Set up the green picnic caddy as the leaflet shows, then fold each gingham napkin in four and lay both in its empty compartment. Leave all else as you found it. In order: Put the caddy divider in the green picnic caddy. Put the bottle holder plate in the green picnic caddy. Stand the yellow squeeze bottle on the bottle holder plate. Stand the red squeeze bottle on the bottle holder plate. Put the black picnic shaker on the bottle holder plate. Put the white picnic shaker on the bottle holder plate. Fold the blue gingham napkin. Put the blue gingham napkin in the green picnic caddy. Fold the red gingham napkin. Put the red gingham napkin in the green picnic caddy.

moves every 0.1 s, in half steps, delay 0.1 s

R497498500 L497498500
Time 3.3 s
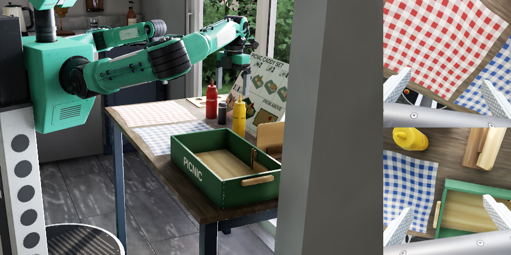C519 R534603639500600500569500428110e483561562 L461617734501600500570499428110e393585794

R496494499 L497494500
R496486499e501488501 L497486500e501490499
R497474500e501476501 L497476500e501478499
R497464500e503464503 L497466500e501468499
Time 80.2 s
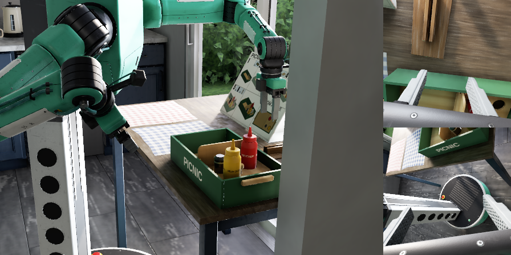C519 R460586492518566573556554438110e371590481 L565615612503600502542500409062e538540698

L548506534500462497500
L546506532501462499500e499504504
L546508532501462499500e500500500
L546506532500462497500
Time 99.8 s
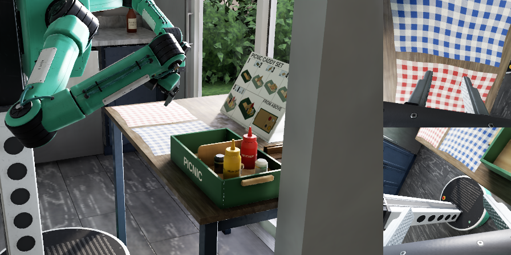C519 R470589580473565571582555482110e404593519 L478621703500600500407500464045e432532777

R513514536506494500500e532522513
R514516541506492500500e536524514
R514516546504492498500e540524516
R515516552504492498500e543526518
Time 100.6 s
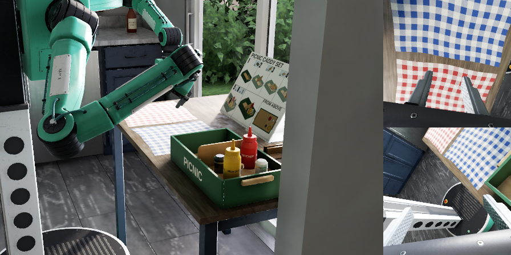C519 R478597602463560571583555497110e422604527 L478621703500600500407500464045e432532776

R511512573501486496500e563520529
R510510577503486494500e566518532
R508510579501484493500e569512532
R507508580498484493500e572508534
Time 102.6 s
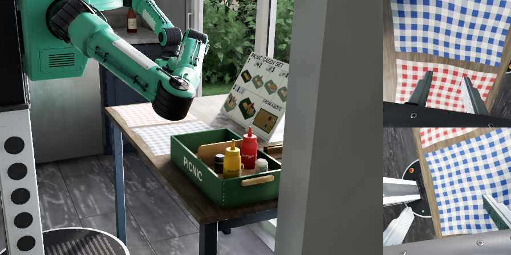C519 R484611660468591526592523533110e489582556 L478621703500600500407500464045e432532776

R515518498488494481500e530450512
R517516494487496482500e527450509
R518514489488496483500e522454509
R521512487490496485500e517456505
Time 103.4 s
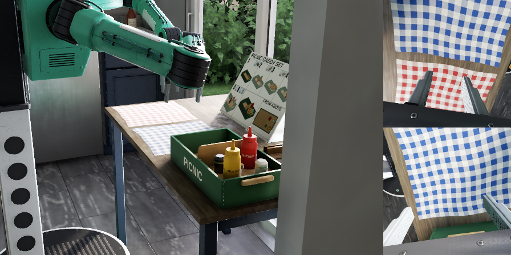C519 R493619655490599507593507536110e497563559 L478621703500600500407500464045e432532776

R518506484493500490500e507470501
R514504485494500492500e506474500
R512504487494500492500e506476503
R510502490496500493500e504482501
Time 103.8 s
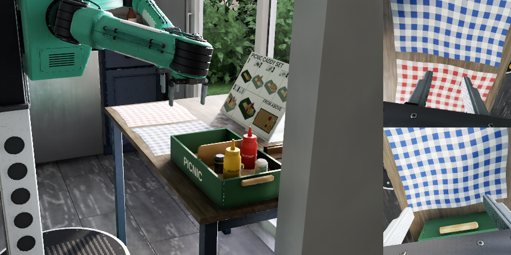C519 R497620652496600503593503536110e498556558 L478621703500600500407500464045e432532776

R507500493497500494500e503486500
R504500493
R501498496497500497500
hold
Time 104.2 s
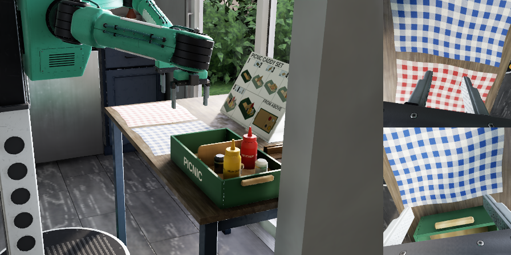C519 R499621650499600500593500536110e498554558 L478621703500600500407500464045e432532776

R499498501
hold
hold
R500522494501498499460 L500522494
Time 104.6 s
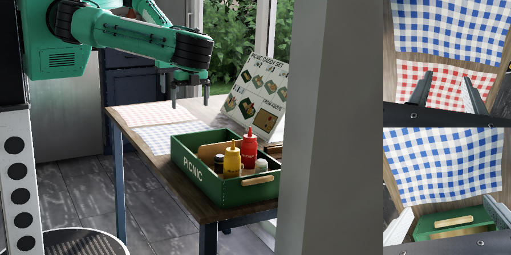C519 R499621650500600500593500536110e498554558 L478621703500600500407500464045e432532776

R502548489501498499460 L504548487500498500500e516528482
R508570483500498500460 L505570480e524544471
R511580480500498500460 L506580479e523552472
R508584483500498500476e496516496 L504584481e520556472
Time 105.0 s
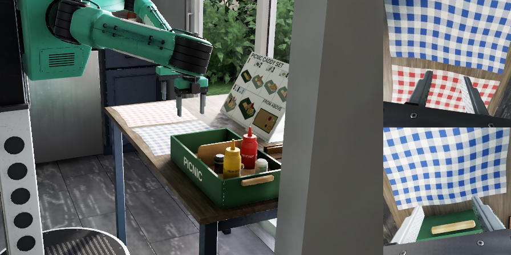C519 R501634647500600500593500538047e496559556 L480634699499600500407499463045e436540771

R502580486e496528502 L502580486500498497500
R501570493 L501572493
R499562499 L497562497
R499548501 L497548500
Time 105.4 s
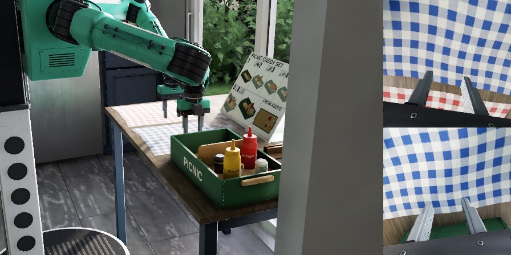C519 R502650645500600500593500538044e496565557 L481650697500600500407500462045e438551767

R496536502 L497536500
R497524500 L497524500
R497518500 L497518500e504512490
Le503504494
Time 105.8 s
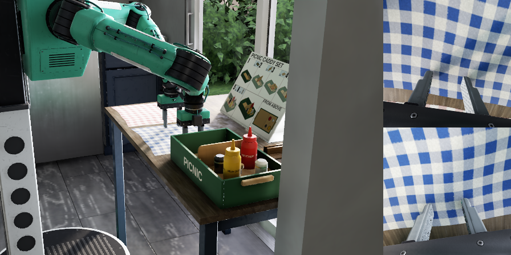C519 R502657645500600500593500538044e496568559 L481656697500600500407500462045e439555766

L499506501
hold
hold
R497502500500500500496 L497504500500500500496
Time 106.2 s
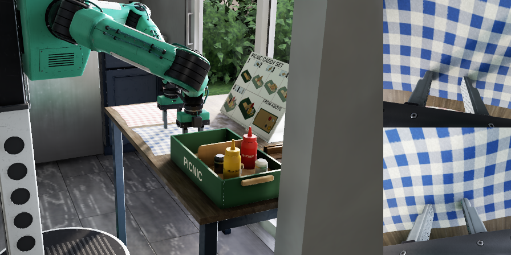C519 R502657645500600500592500538044e496568559 L481656697501600500407501462045e439555766

L497502500
R497502500500500500496
L499502501500500500496
R497502500500500500496
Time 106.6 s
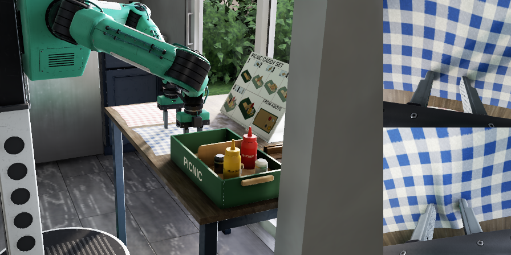C519 R502657645501600500592499538037e495568559 L481656697501600500407501462037e439555766

L496502502500500500496
R499502501500500500496
L496502502501500501496
R497502500500500500496
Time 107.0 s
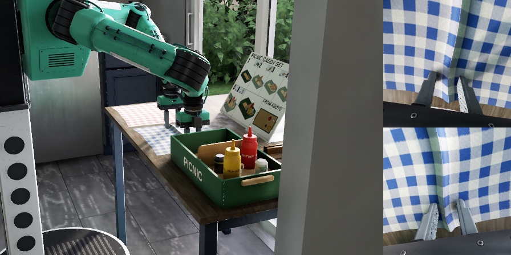C519 R502657645500600500592500538029e496568559 L481656697501600500407501462029e439555766

L499502501500500500496
R497502500500500500496
L496502502499500501496
R497502500500500500496
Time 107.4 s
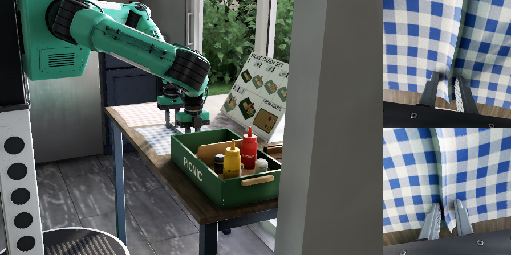C519 R502657645500600500592499538021e496568559 L481656697501600500407501462022e439555766

L496502502500500500496
R497502500500500500496
L496502502500500500496
R499502499500500500496
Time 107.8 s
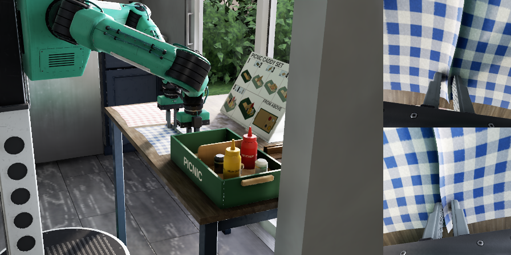C519 R502657645500600500592499538014e496568559 L481656697501600500407501462014e439555766

L499502501501500501496
R497502500500502500497
L497502500500500500497
R499502501500500500497
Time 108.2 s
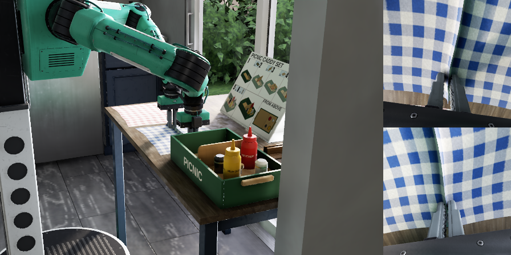C519 R502657645500600500593499538004e495568559 L481656697500600500407500462005e439555766

L496502502500502500497
hold
hold
hold
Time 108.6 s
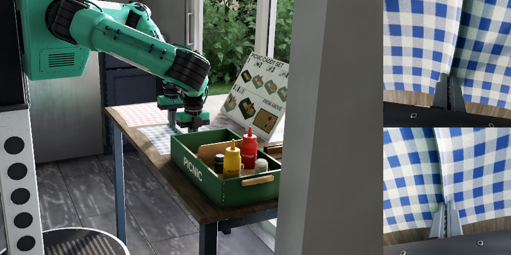C519 R502657645500600500593500538002e495568559 L481656697501600500407501463002e439555766

R500492500 L499494501
R501482501 L500482503
R507462504 L507462507
R514444505 L513444509e500466506
R524428509 L522428512e500458506
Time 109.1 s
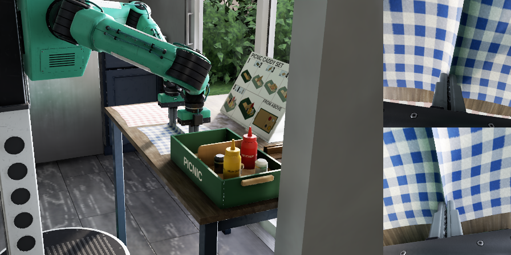C519 R504650646500600501593499538002e496565558 L483650698500600500407500463002e439550767

R530418512 L530418517e499456507
R539414514 L536414520e497456509
R543412515e509484508 L540414521e497456506
R543416515e513468515 L540416521e497460500
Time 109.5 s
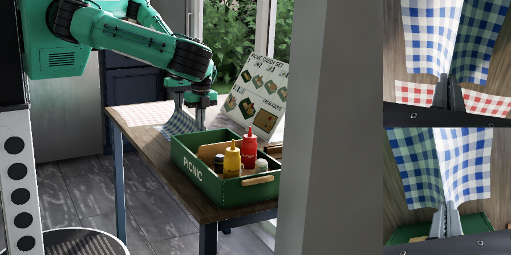C519 R511635648500600501593499538002e497559558 L489634701501600500407501463002e438540769

R540422516e516460518 L538422521e499468501
R532438513 L527440517501498501500e500474497
R521458506 L517458514
R510478501 L509478508500500500500
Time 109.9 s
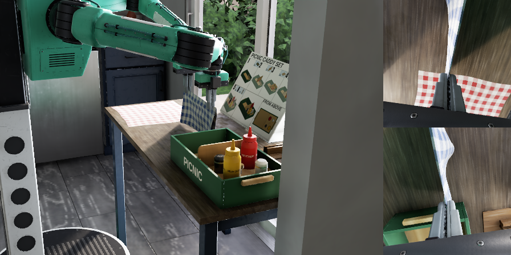C519 R518620651500600501593500538002e500553560 L497620704500600500407500462002e437534769

hold
hold
hold
hold
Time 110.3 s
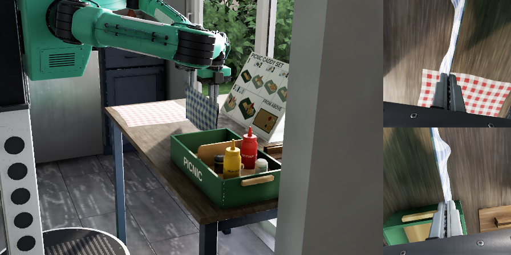C519 R519618651500600501593500538002e500552560 L498618705500600499407500463002e437533770

hold
hold
hold
hold
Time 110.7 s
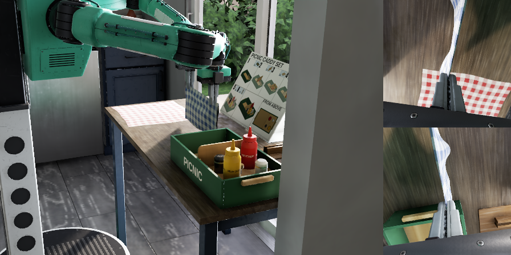C519 R519618651500600501593500538002e500552560 L498618705500600499407500463002e437533770

hold
hold
hold
hold
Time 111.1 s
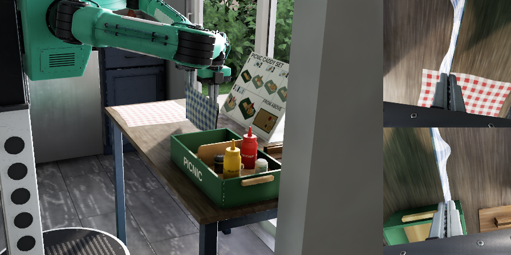C519 R519618651500600501593500538002e500552560 L498618705500600499407500463002e437533770

hold
hold
hold
hold
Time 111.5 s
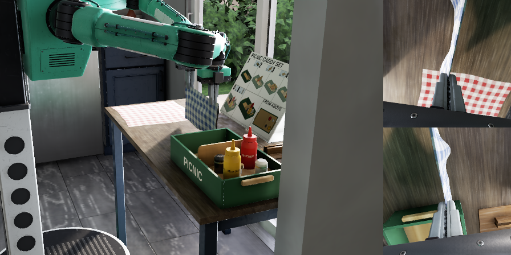C519 R519618651500600501593500538002e500552560 L498618705500600499407500463002e437533770

hold
hold
R483522489 L479522496
R464542483 L460544490
R451556476 L446558482
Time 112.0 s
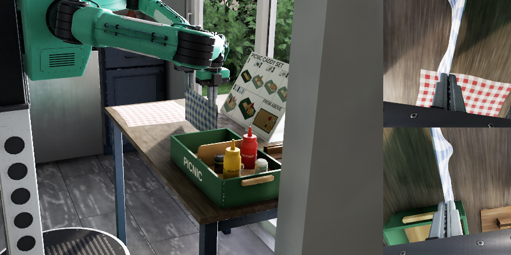C519 R515624649500600501593500538002e499554559 L493623703500600499407500463002e437535770

R444560475 L440560482e503524497
R438562472e487520482 L436562481
R437558471 L436558478
R438554472 L434558477
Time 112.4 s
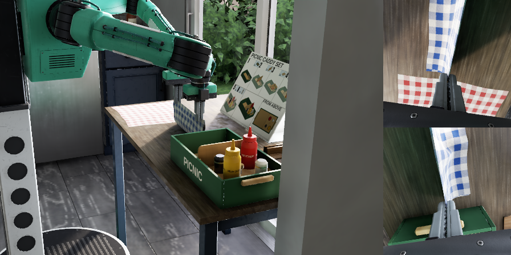C519 R502636644500600501593499538002e496558555 L481636698501600499407500463002e437539770

R437560474 L434560480
R445552476 L443552482
R451546479 L450546483
R453542480 L451544482
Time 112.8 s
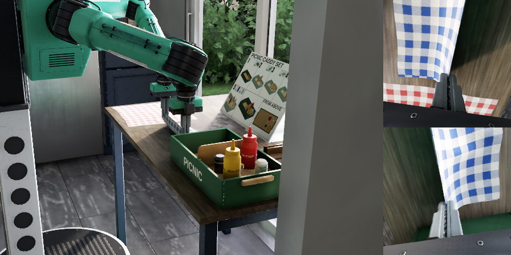C519 R493646641500600501593499538002e493563552 L471645694500600499407500463002e438546769

R454542482 L454542485
R461536486 L458536486
R470528488 L469530490
R481514494 L480518495
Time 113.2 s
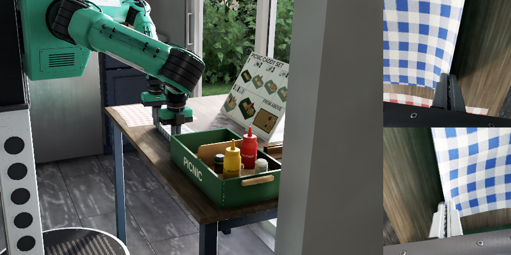C519 R485654638500600500593500538002e491566551 L464653690500600499407500462002e438551767

R490506496
hold
hold
R497500500500500500530 L496500502500500500530
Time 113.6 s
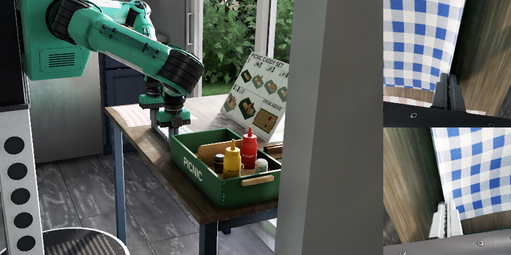C519 R484654638500600501593500538002e491567551 L463654690500600499407500462002e438552767

hold
hold
R497498500
R497492500 L497494500
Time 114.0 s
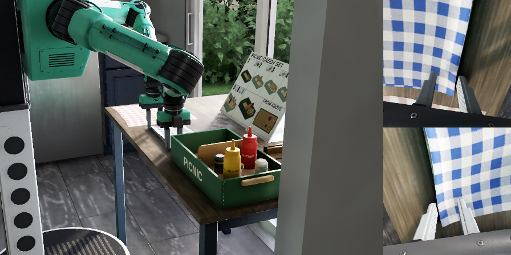C519 R484654637500600500593500538032e491567551 L463654690500600499407500462032e438552767

R497468500 L497468500
R497444503500502500500 L497438506
R490442510500514500500e507478501 L498418528e484440532
R486452517500528500500 L495414553
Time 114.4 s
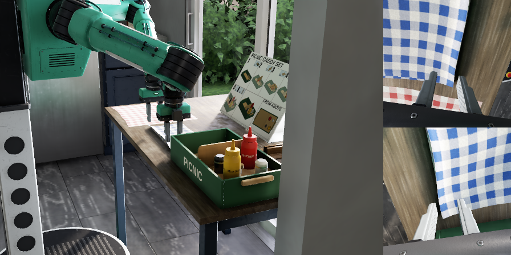C519 R483644639500600501595499531032e491563549 L463640694500600499407500463032e437544771

R484462523499536501500 L494414571
R484466523499538501500 L494418577
R484468523499538501500 L494422574
R484468523499538499500 L494430565501500501500e448448547
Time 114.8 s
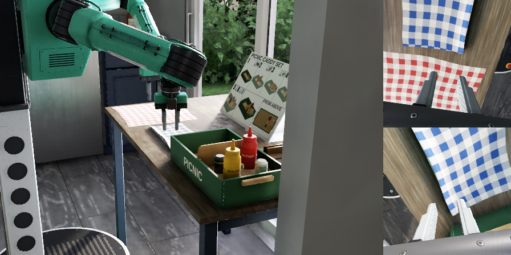C519 R481638643500600500600500507032e493563553 L462625708501600499407500463032e425532784

R482468522499538499500 L495446550
R484468523500538500500 L497464533
R487470523500538500500 L498482517
R487470523499538501500
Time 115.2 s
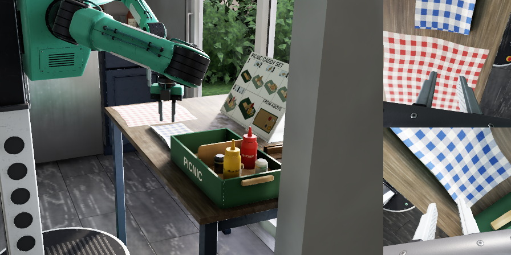C519 R478631648500600500597500475032e496564558 L462617716500600500407500463032e419526790

R485472522499536501500
R485472522500538500500
R488476522500538500500e514498526
R491478522500538500500
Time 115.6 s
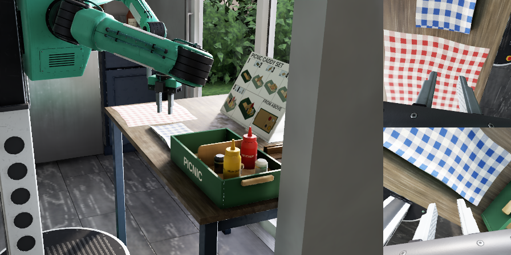C519 R476626652500600500588500452032e499565563 L462617716500600500407500463032e419526790

R491480522500538500500
R491482522500538500500
R492482520500538500500
R492482520500536500500
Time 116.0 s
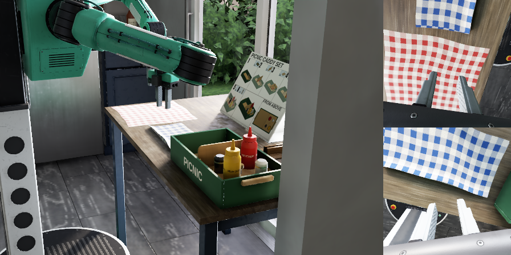C519 R474622657500600500571500430032e501566568 L462617716500600500407500463032e419526790

R491482519500536500500
R491482522500538500500
R491484519500536500500
R492486517500532500500
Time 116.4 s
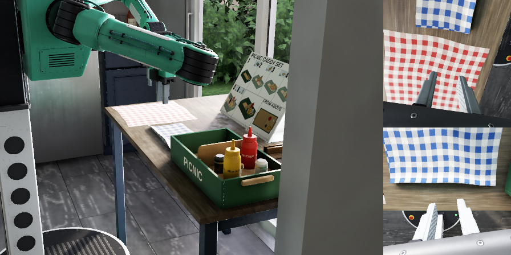C519 R473619661500600500549500413032e502567573 L462617716500600500407500463032e419526790

R495488512500524500500
R495490509500516500500
hold
hold
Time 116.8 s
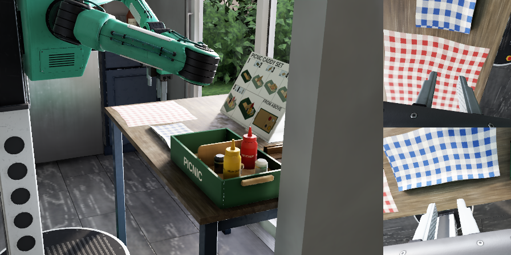C519 R472617663500600500538500407032e503567576 L462617716500600500407500463032e419526790

hold
R512524505500500500533
R524550512e496514502
R535572516e494522503
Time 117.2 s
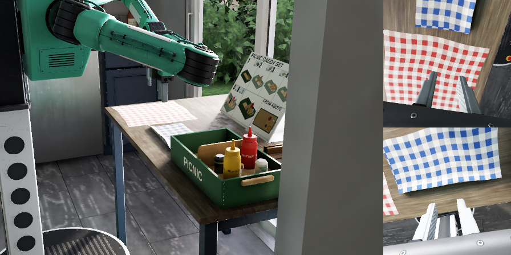C519 R475622664500600500538500407053e502569576 L462617716500600500407500463032e419526790

R542582517e492528506
R542590517e490534510
R536588517
R522582512 L497498500
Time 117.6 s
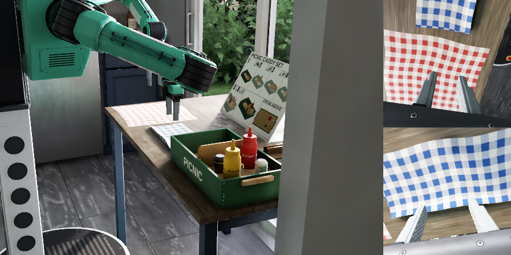C519 R485643668499600500538500407065e501576577 L462617716500600500407500463032e419526790

R509574505
R501560501
R500544500
R497530500
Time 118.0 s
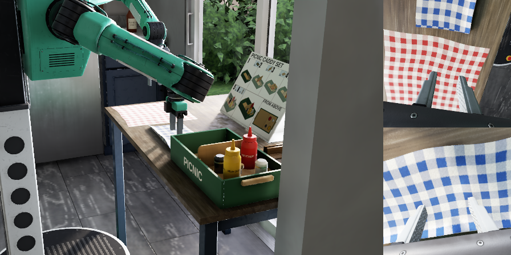C519 R486656668500600500538500407065e498582578 L462617716500600500407500463032e419525790

R497522500
R497510500
hold
hold
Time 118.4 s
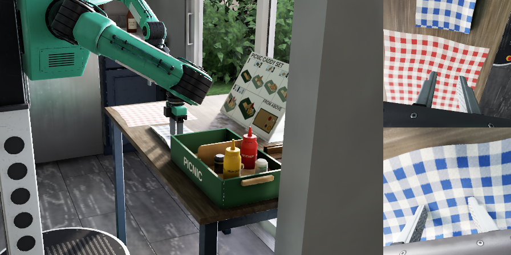C519 R486657668500600500538499407065e498583579 L462617716500600500407500463032e419525790

R497504500501498501496
hold
R497504500500500500496
hold
R497504500501500501496
